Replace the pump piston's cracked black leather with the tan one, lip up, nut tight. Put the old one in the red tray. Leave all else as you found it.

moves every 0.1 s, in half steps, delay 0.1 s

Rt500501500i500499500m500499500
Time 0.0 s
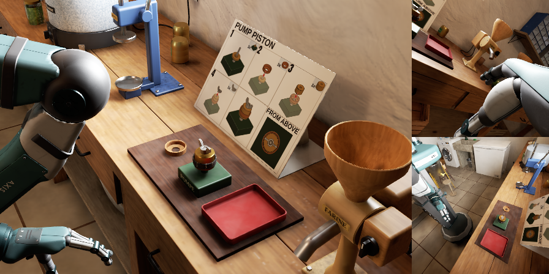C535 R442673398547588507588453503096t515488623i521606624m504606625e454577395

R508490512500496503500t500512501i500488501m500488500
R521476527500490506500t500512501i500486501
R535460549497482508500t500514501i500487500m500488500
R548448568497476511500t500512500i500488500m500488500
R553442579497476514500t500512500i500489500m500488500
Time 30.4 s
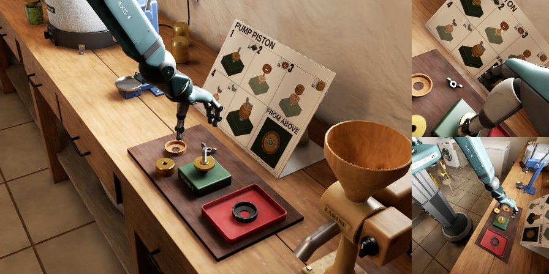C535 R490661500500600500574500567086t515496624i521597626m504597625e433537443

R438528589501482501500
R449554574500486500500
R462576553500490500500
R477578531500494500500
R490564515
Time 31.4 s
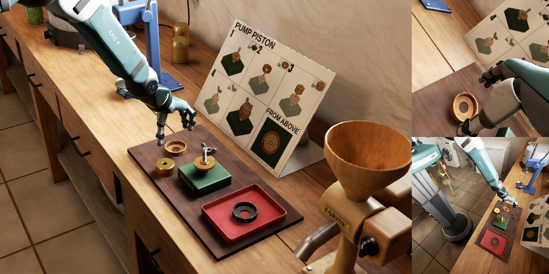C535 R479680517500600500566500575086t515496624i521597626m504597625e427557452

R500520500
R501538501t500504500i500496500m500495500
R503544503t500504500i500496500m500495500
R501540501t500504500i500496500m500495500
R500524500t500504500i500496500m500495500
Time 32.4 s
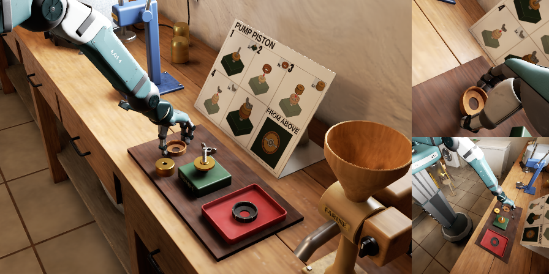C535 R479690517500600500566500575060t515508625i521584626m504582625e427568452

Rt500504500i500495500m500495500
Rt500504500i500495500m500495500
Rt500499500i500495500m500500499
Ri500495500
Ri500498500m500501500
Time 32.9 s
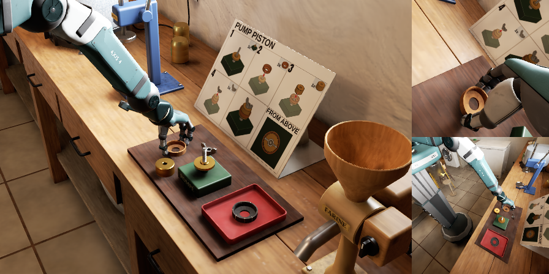C535 R479690517500600500566500575055t515508625i521577626m504579625e427568452

Rt500506500i500498500m500497500
Rt500512499i500495499m500495500
Rt501516499i500493499m500495499
Rt501514499i500492499
Rt501515499i500491499m500493499
R500498500
R500486500
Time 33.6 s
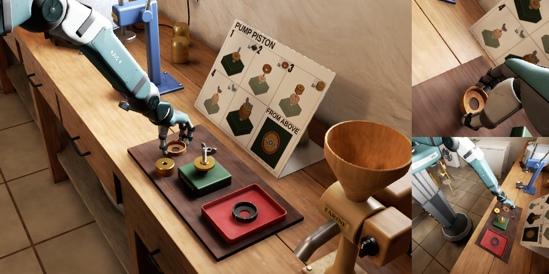C535 R479690517500600500566500575051t516511625i521576626m504577625e427568452

R500470500
R501448499
R502432496
R510418485500502500500
R519412471500506500500
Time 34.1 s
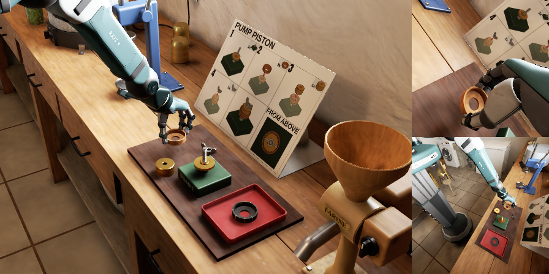C535 R480676516500600500566500575051t516510625i521576626m504577625e428553451

R533422447499510501500
R543440429499514501500
R553462417499518501500
R556478414500518500500
R552490418500516500500
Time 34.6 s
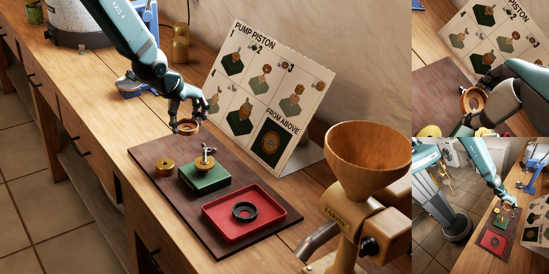C535 R491662498500600500575500566051t516510625i521576626m504577625e433537443

R546496426500514500500
R537500443499512501500
R525502460499508501500
R515502478
hold
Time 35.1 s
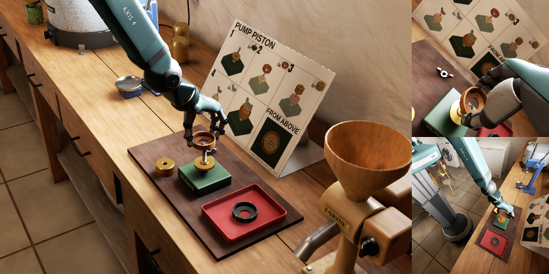C535 R499661485500600500581500559051t516510625i521576626m504577625e438536436

hold
hold
R501510499
R501522499
R501536499
R501542501
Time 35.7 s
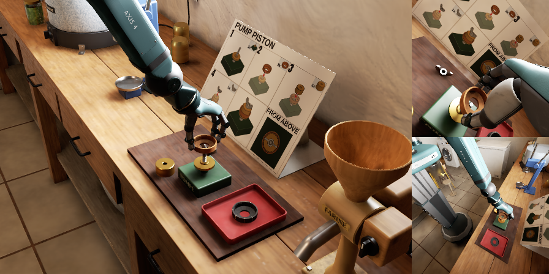C535 R499665485500600500581500559051t516510625i521576626m504577625e439539437

R500542500
R500534500
R500524500
R500516500
R500510500
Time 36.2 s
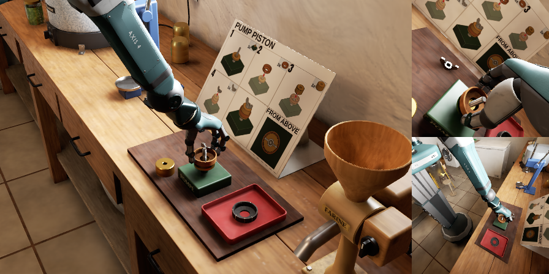C535 R499673485500600500581501559051t516510625i521576626m504577625e440547437

R500508500
hold
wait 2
R500502500t500511499i499494499m501496499
Rt500504500i500498500m500498500
Rt500499500i500501500m500501500
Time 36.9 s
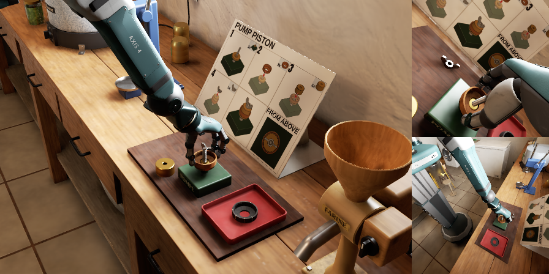C535 R499675485500600500581500559052t516510625i521576626m504577625e440548438

R500496500t500497500i500503500m500503500
R499474499t500495500i500505500m500505500
R496450501t500485499i500519499m500518499
R473434509500496500500t500489500i500517500m500515500
R443436518500490500500t500495500i500511500
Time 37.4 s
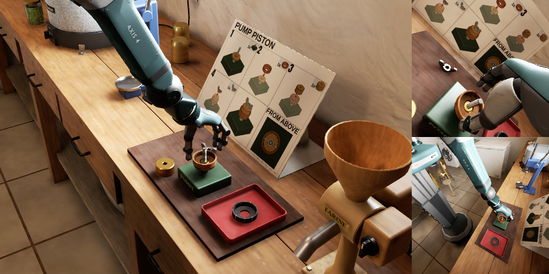C535 R497666486500600500580500560081t516497624i521593626m504593625e438539437

R417462529500486500500i500502500
R404498533500484500500
R411538532499486501500
R430564525499488501500
R457574516
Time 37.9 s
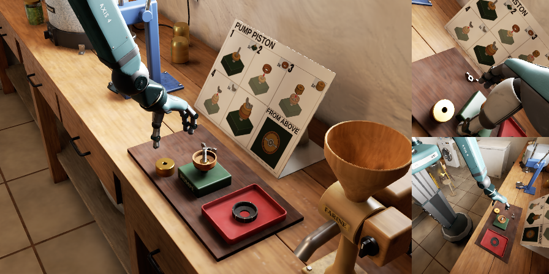C535 R476668493500600500572500569082t515498625i521595626m504595626e431536445

R480562508500496500500
R493536504
R496512501
hold
hold
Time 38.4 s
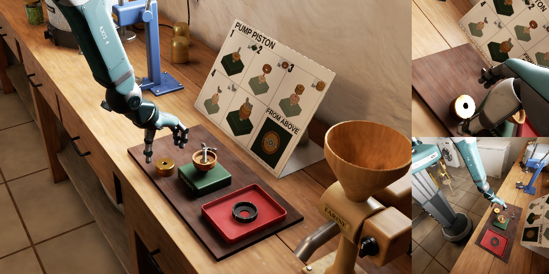C535 R473677494500600500571500570082t515498625i521595626m504595626e431543447

R500522500t500504500i500496500m500495500
R500544500
R500552500t500504500i500496500
R500542500t499504500i500496500m500495500
R500524500t499504500i500496500m500495500
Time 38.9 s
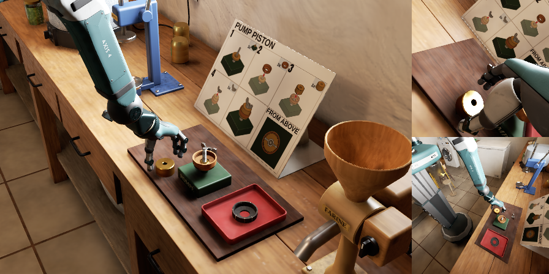C535 R473686494500600500571501570072t515503625i521590626m504590626e432552448

Rt500504500i500496500m500495500
Rt500504500i500496500m500495500
Rt500504500i500496500m500495500
Rt500504500i500496500m500495500
Rt500504500i500495500m500495500
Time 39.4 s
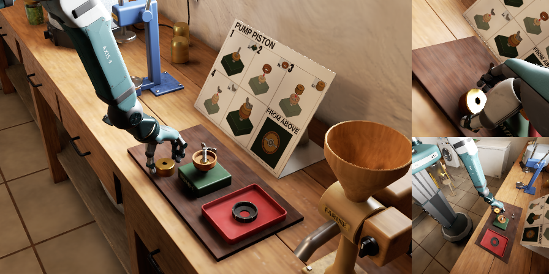C535 R473687494500600500571500570059t515509625i521584626m504581626e432553448

Rt500504500i500495500m500495500
Rt500504500i500495500m500494500
Rt500504500i500495500m500494500
Rt500504500i500495500m500494500
Rt500504500i500495500m500497500
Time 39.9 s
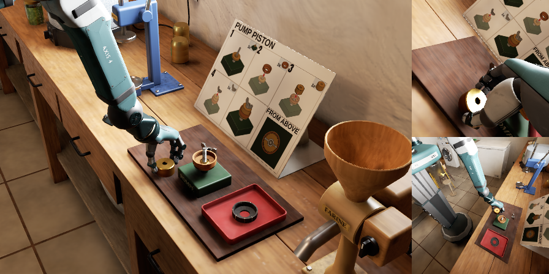C535 R473687494500600500571500570046t515514625i521576626m504574626e432553448

Rt500500499i500494500m500500499
R499500499i500494500
Rt500507499i500496499m500496499
Rt501520497i499489497m500491498
Rt502532493i499481495m500488497
Rt502533492i499479494m501487496
Rt502533491i499478494m501486496
R500498500t501526494i499483495m501488497
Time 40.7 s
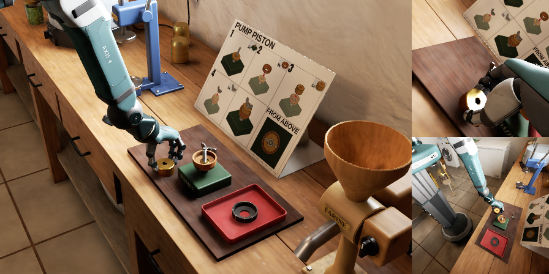C535 R473687494500600500571500570040t516517624i521572625m504573625e432553448

R500486500t501523495i499484496m500489497
R500468500
R501444501t501525494
R504426499t501529493i500482495m501488497
R516412493500504500500t502532491i500480494m501487496
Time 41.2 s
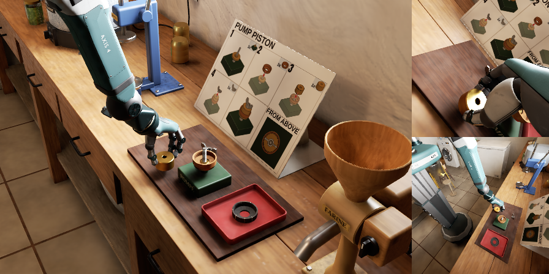C535 R474677494500600500571500570040t515517624i521572625m503572626e431543447

R533408488500506500500t502533491i499479494
R556418480500510500500
R576436472499514501500
R583460471499514501500
R579478470500512500500
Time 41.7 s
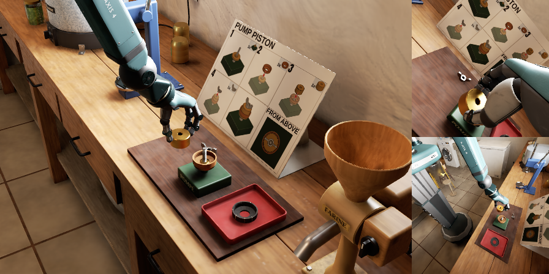C535 R488659489500600500577501563040t515517624i521571625m504572626e434531439

R563492473500510500500
R546496481500508500500
R526496489
hold
hold
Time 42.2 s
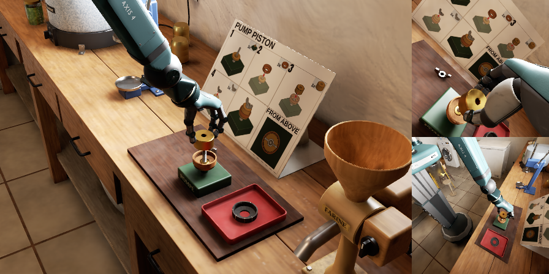C535 R498659485499600500581501559040t515517624i521571625m504572626e437533436

hold
hold
R501502499
R501508499
R501512499
R501512499
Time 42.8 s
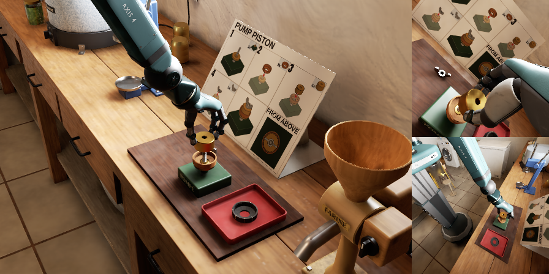C535 R499660485500600500581501559040t515517624i521571625m504572626e438535436

R501514499
R500516500
R499524499
R500528500
R500528500
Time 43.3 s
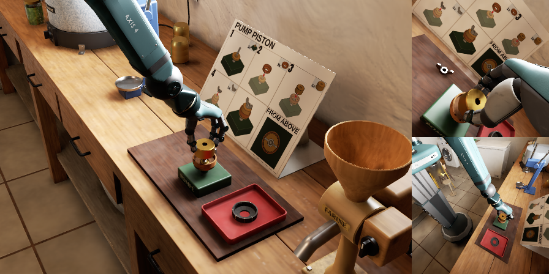C535 R499667485500600500581501559040t515517624i521571625m504572626e439540437

R499524499
R499516499
R499508499
R501502499
hold
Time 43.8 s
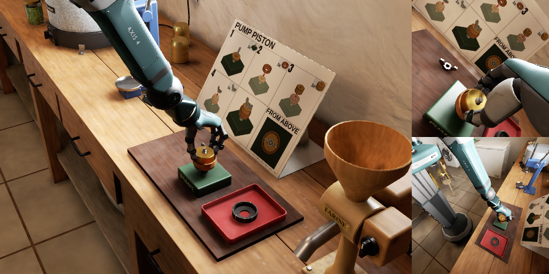C535 R499671485500600500581500559040t515517624i521571625m504572626e439544437

hold
R499502499t502526494i499484496m501490497
Rt501509499i500495499m500496499
Rt500499500i500501500m500501500
R500496500t500497500i500503500m500503500
R500474500t500495500i500504500m500505500
R501450507t500492500i500510500m500511500
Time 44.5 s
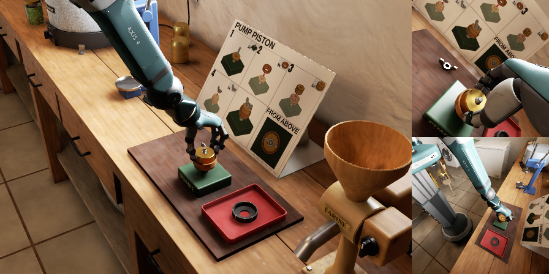C535 R499669485500600500581501559047t515513625i521575625m504576626e439542437

R503448541500496500500t500496500i500508500m500508500
R506464579500490500500t500499500
R511494605500486500500
R513524609500488500500t500502500m500499500
R507556592500490500500t500501500
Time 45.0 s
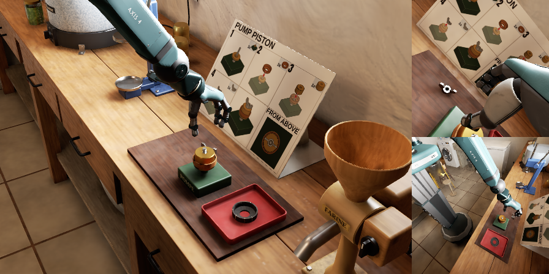C535 R501664504499600499576501565058t515510625i521583625m504583626e436547443

R505578569501492499500
R502582540
R501570518m500500499
R500542506
R499516501501500499500
